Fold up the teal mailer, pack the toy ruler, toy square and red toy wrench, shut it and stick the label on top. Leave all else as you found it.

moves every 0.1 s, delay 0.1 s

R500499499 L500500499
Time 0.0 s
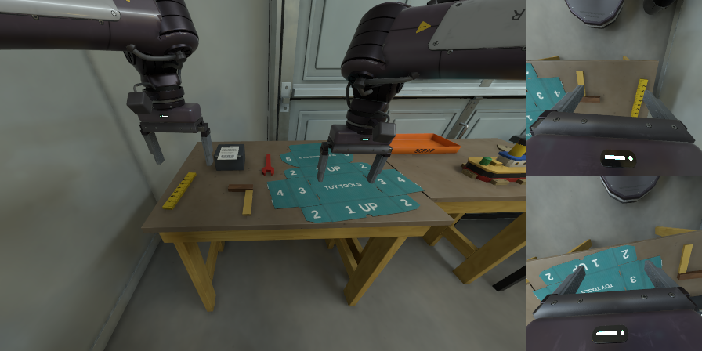C535 R549566335500600500400500505110e579497264 L453556339500600500400500505110e428493266 E503535

E498509
E493530
E488551
L500499498 E487556
E490541
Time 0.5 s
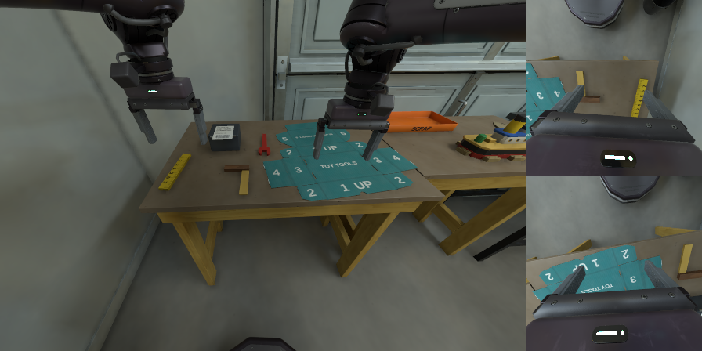C543 R546563338500600500400500502110e577493267 L449553338500600500400500502110e426490265 E501543

hold
hold
hold
hold
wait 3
R500498498 L500497499
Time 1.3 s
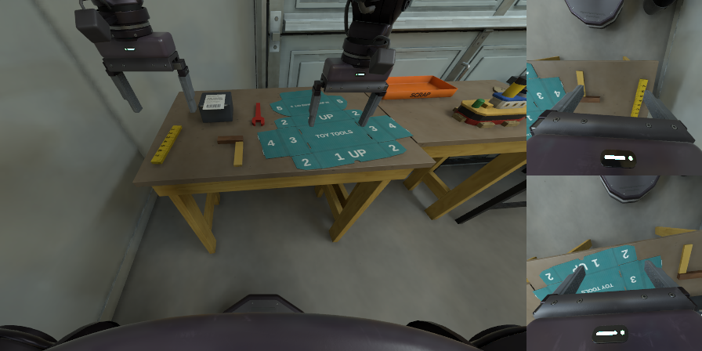C549 R543560340500600500400500499110e576491271 L446551338500600500400500499110e425488264 E500549

R500494498e499495502 L500493499e502494503
R500488499e499489503 L500488499e501489503
R500484499e499485503 L500484498e500485503
R500481499e498482502 L500481498e502482503
R500477499e497479502 L500477499e504480503
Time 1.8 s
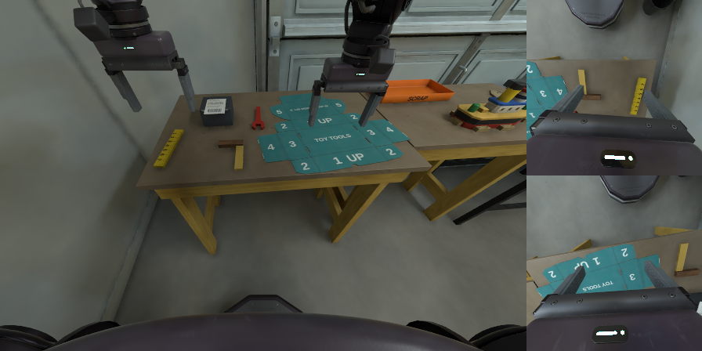C549 R543560340500600500400500499110e576492271 L446550338500600500400500499110e426489264 E500549

R500473499e495478501 L500474499e507478502
R500474499e496479501 L500475499e506479502
R500478498e498480502 L501478499e503480503
R500479498e498480502 L501479499e502480503
R501478499e498480502 L500478499e502480503
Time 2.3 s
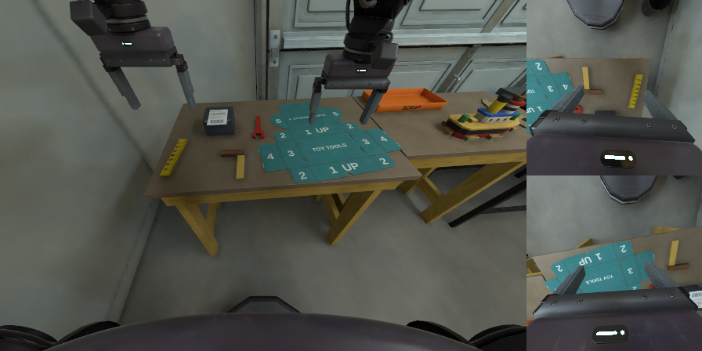C549 R543559340500600500400500499110e575492270 L446549338500600500400500499110e427489264 E500549

R500479499e498481503 L500479498e501481503
R500480499e498481503 L500480498e502481503
R500480499e498481503 L500480499e502481503
R500479499e498480502 L500479499e502480503
R500480498e499480503 L500480498e501480503
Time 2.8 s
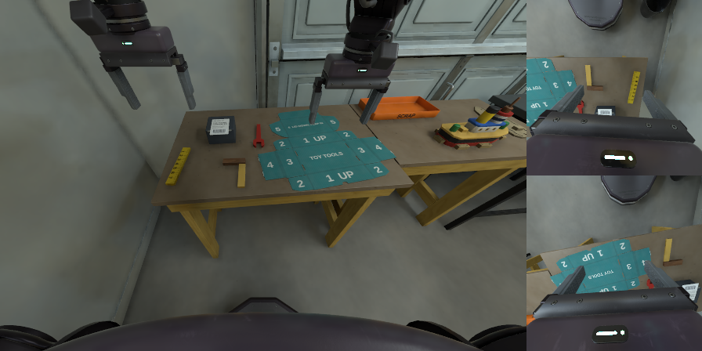C549 R543559340500600500400500499110e575492270 L446549338500600500400500499110e427489264 E500549

R500479498e498480503 L500479498e502480503
R500479498e498481503 L500479499e502481503
R500478499e497480502 L500479499e503481503
R500480499e498481503 L500480498e501481503
R500480499e498481503 L500479498e501481503
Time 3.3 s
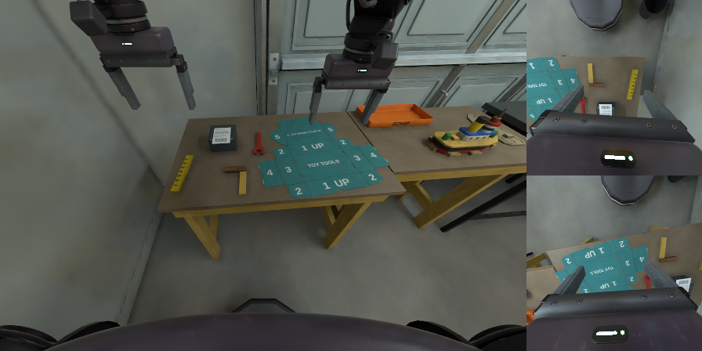C549 R543559340500600500400500499110e575492270 L446549338500600500400500499110e427488264 E500549

R500479498e498481503 L500479499e502481503
R501479498e498480502 L501479499e503481503
R501480499e498481502 L501480498e502481503
R500479499e497481503 L500480498e502481503
R500479499e498481503 L500480499e502481503
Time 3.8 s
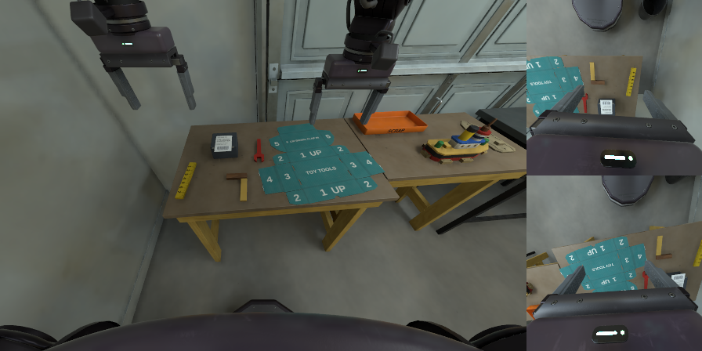C549 R543559340500600500400500499110e576492270 L446549338500600500400500499110e427488264 E500549

R500479498e498480503 L500479499e502480503
R500479498e498480503 L500478498e503480503
R500479498e498480503 L500479498e502481503
R500482499e499481503 L500482498e499482504
R500487499e501483504 L500487498e496484504
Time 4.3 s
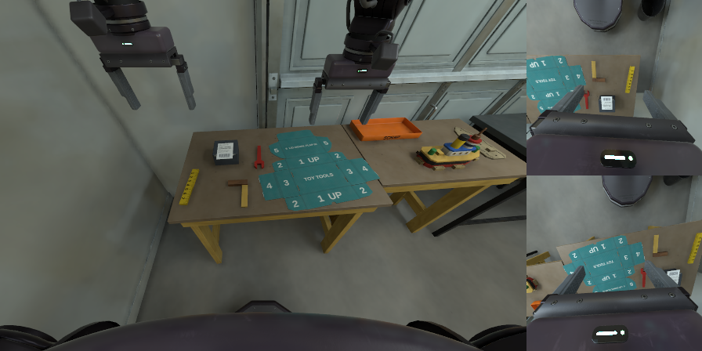C549 R543559340500600500400500499110e576492270 L446549338500600500400500499110e427489263 E500549

R500492498e500490504 L500492499e499490504
Re498497503 L500496499e502496504
R500498499
hold
hold
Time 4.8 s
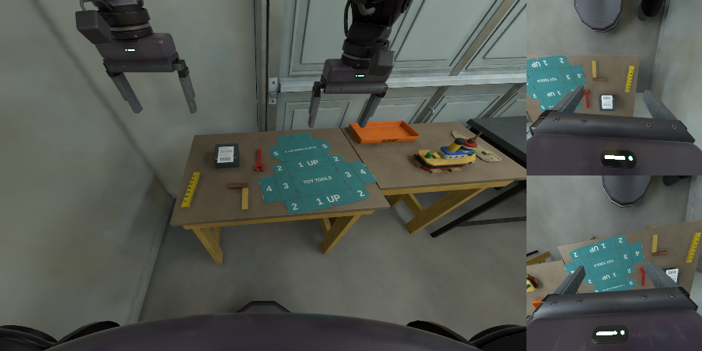C549 R543561340500600500400500499110e577491270 L446551338500600500400500499110e425488264 E500549

hold
R506520498500485500460 L498517498500516500460e493503501
R512540498500471500500 L496535499500533500460e483506502
R514549498500466500500e524517511 L495542500500538500460e479511506
R513548498500466500500e526523515 L496541500501538500500e478515511
R513548498500466500500e525526516 L496541499501539500500e477520515
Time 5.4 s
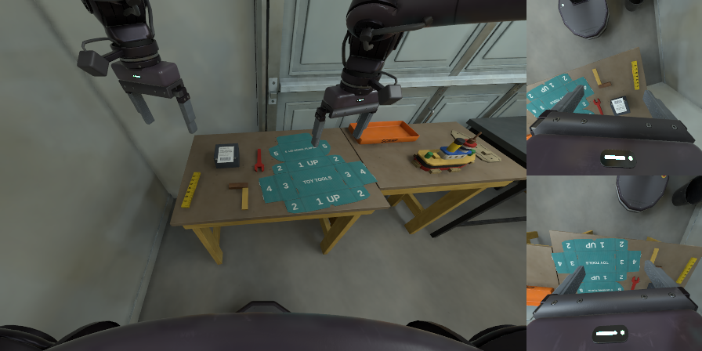C549 R547575340500600500406500465110e584495273 L445563338500600500407500537110e419490265 E500549

R514546498501466500500e523528516 L496540499500539500460e479522517
R514546498501466500500e521530516 L495540498500538500460e481523517
R514547497500466500500e518530515 L495540498500538500460e483523516
R513547497500465500500e517533515 L495541499500539500460e485524517
R513547498500465500500e515532513 L495541499500539500460e486525517
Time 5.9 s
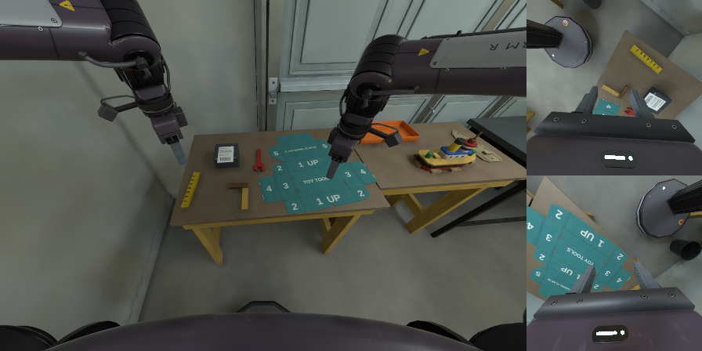C549 R554602339500600500447500415070e597511280 L442586338500600500456500590052e407502271 E500549

R514547498500466500500e513533511 L496541499501538500463e487527516
R512543499501469500500e512533509 L496541499501538500500e488529515
R508526498501480500500e507522506 L495540499500539500500e491527514
R503508498 L495540499500539500500e493526514
L494540499500538500500e493528513
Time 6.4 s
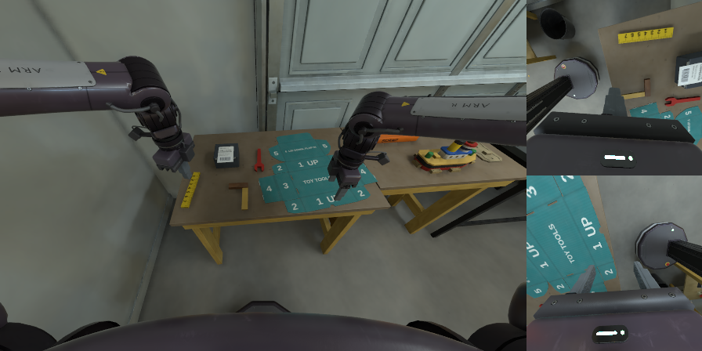C549 R561624339500600500500500400070e604527284 L440609338500600500528500596000e399516278 E500549

L495538499501536500500e494530512
L497523499501522500500e496520507
L499507499500508500500
L500499499500501500500
L501498498
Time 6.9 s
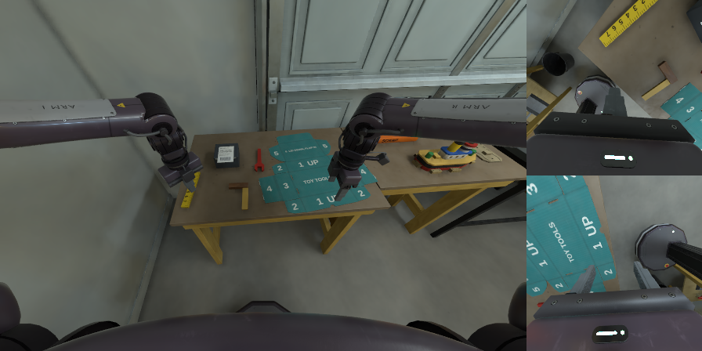C549 R561624339500600500501500400070e605527284 L438625338500600500570500571000e396527282 E500549

hold
hold
R499499499
R499498498 L500498498
hold
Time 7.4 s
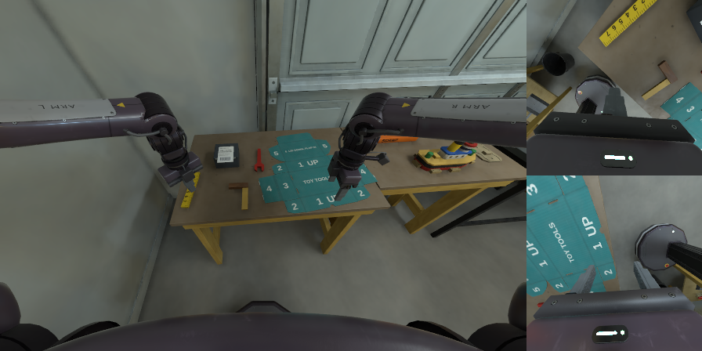C549 R561624339500600500501500400070e604527285 L438624338500600500570500572000e396527283 E500549

hold
hold
hold
B501498501
B503492502
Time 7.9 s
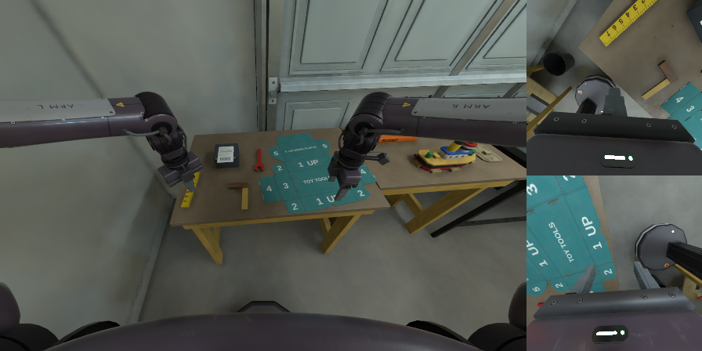C549 R561624339500600500501500400070e604527284 L438624338500600500570500572000e395527282 E500549

B506484505
B509475508
B512467510
B515459512
L502499499 B518453514
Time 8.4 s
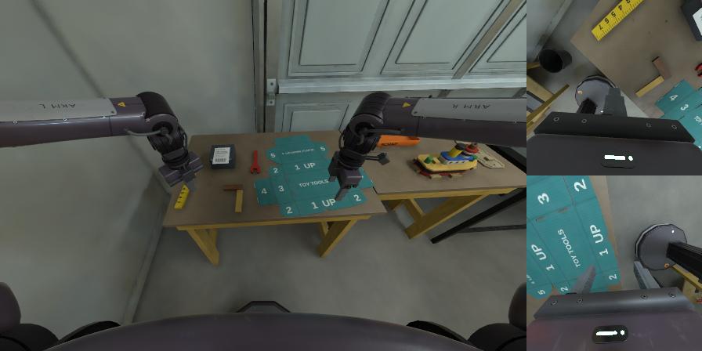C549 R561624339500600500501500400070e604527284 L439624338500600500570500571000e395527283 E500549

B520448516
B522444517
B523441518
B523439519
B523438519
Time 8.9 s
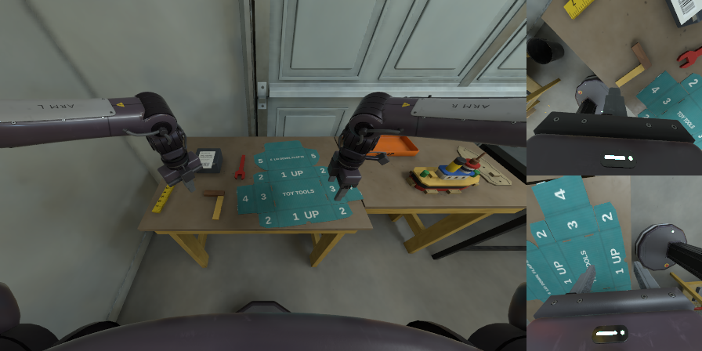C549 R561624339500600500501500400070e602527283 L438624338500600500570500572000e393527282 E500549

B524438519
B524439519
B522442518
B520446517
B519451515
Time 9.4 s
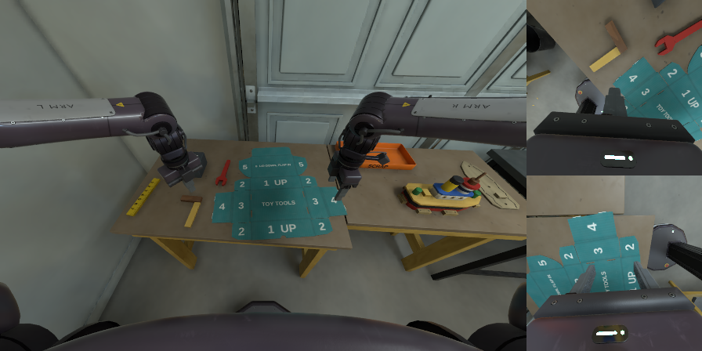C550 R560624339500600500501500400070e601527282 L438624338500600500570500572000e392527282 E500549

B517457513
B514464511
B511471509
B508479507
B504487504
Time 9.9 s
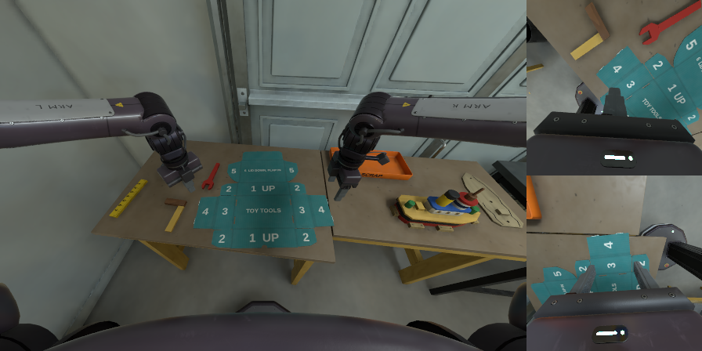C550 R560624339500600500501500400070e602527283 L437624337500600500570500572000e393527281 E500549

hold
hold
hold
hold
hold
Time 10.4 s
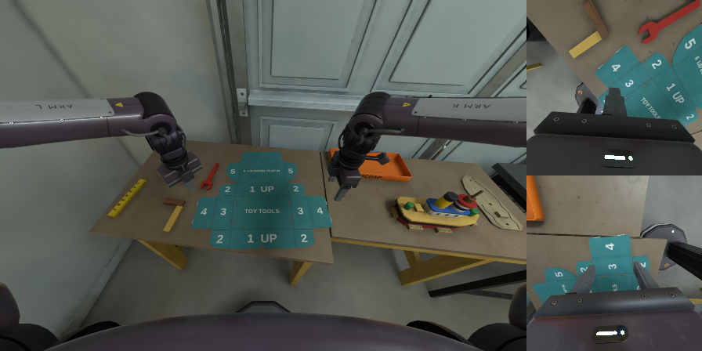C549 R561624339500600501501501400070e605527285 L438624338500600500570500572000e396527282 E500549

hold
hold
hold
hold
hold
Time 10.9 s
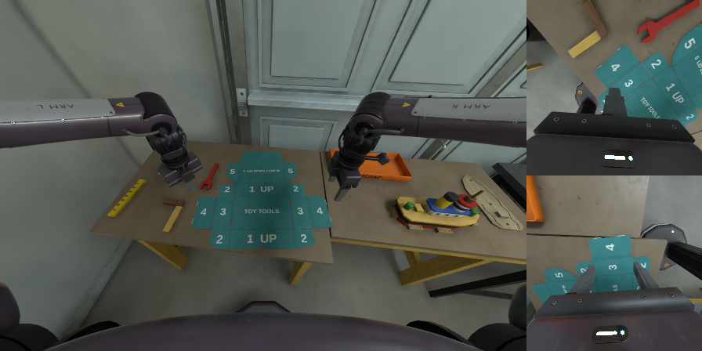C549 R560624339500600500501500400070e604527284 L438624338500600500570500572000e395527282 E500549

R481509501500500504500e495512510 L502514514e510512515
R463519503500500507500e491522518 L505530529e519524526
R457524505500500508500e488522519 L505537535
R456523506500500509500e485518518 L505536535e527527527
R456522503500499509500e483517517 L505534533e528532525
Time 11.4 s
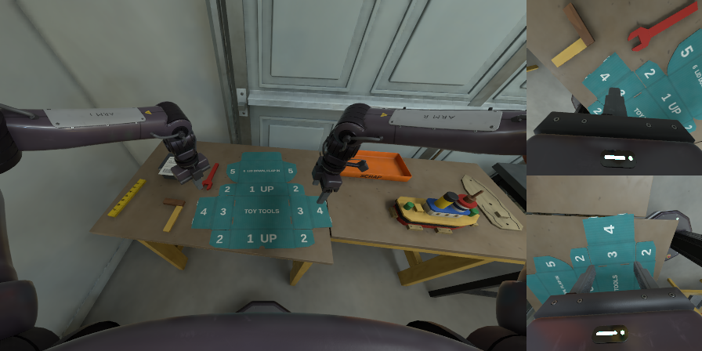C550 R545632340490600500501500400070e601533290 L440637350500600500570500572000e402534290 E500549

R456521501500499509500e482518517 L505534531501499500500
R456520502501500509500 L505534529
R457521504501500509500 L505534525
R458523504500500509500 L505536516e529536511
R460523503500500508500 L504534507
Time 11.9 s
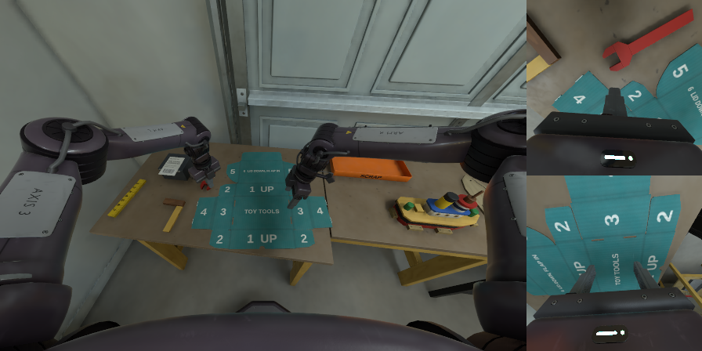C549 R521645343474597499502500400070e593543298 L442656366500600500569500572000e418550302 E500549

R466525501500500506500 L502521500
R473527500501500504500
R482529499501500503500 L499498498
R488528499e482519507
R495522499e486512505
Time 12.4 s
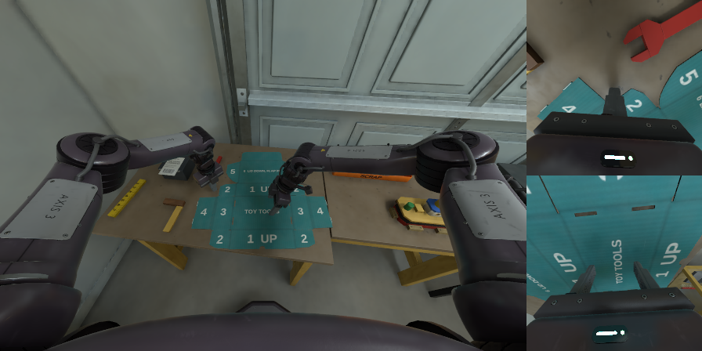C549 R506660343466594499502500400070e583556303 L443664367500600500569500572000e423558303 E500549

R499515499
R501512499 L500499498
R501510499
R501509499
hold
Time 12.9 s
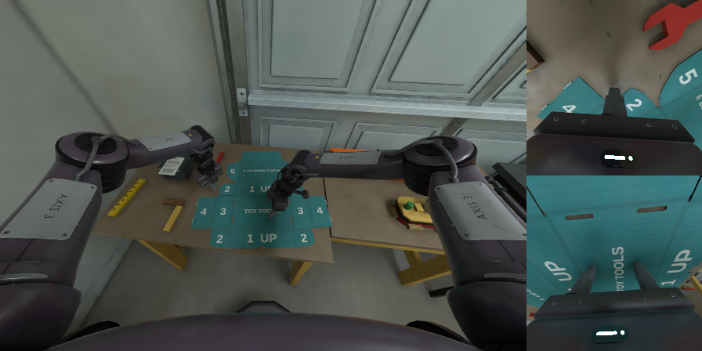C549 R505665344465594499502500400070e579559305 L443663368500600501569500572000e422558304 E500549

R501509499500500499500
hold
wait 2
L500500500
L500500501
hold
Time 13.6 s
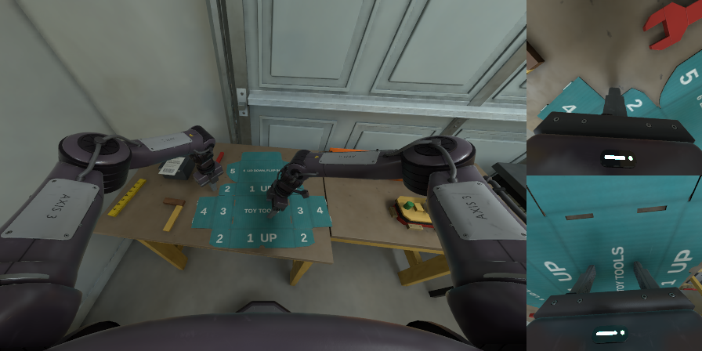C549 R505665345465594499502500400070e579559305 L443663368500600500569500572000e423559304 E500549

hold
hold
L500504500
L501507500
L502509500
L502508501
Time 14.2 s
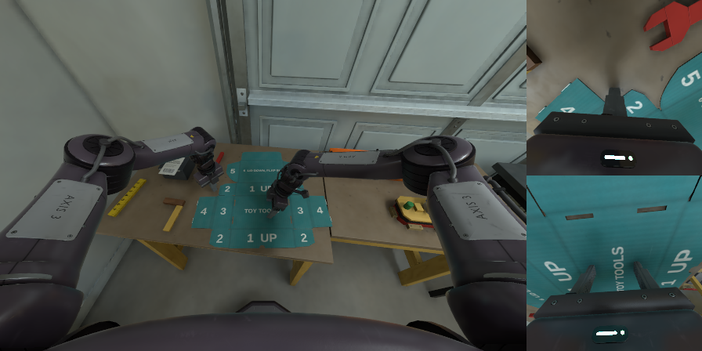C549 R505665345466594499502500400070e579559305 L443665368500600500569500572000e424560305 E500549

L506505500
L509501500
L509498500
L506495500
L505490500
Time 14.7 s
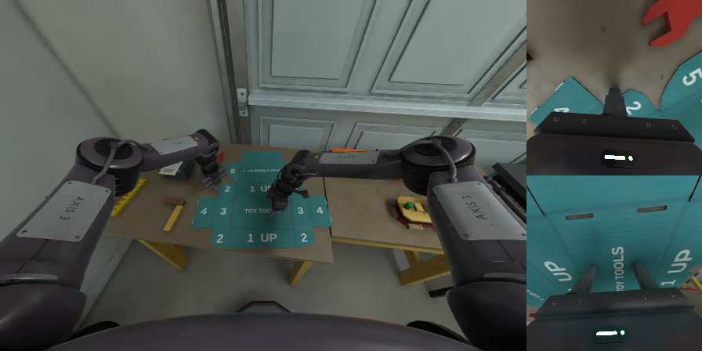C549 R505665345466594499502500400070e579559305 L445667369499600500569500572000e427562305 E500549

L505487500
L507485500
L508484499
L511483500
L513484500
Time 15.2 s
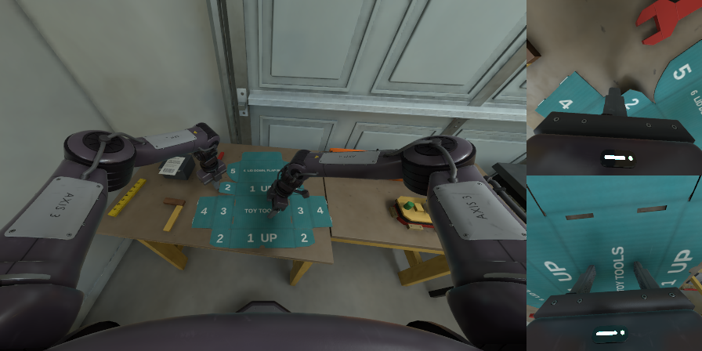C549 R505665345466594499502500400070e579559305 L447660369499600500569500572000e426557305 E500549

L516486500
L518489499
L521493499
L525496499
L532499499
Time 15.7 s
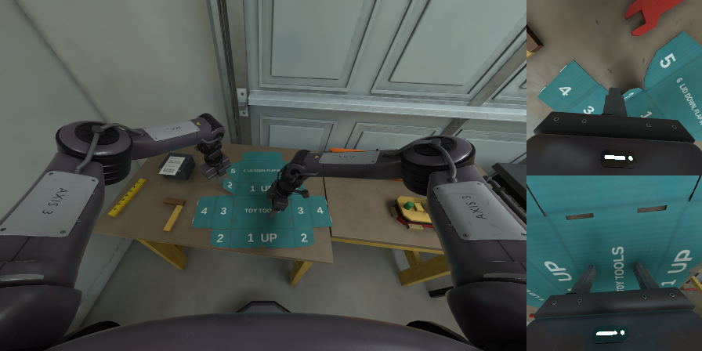C549 R506666345466594499502500400070e579559306 L453653369499600501569500572000e428553306 E500549

L534498500
L535503500
L533510500
L528519500
L522524500
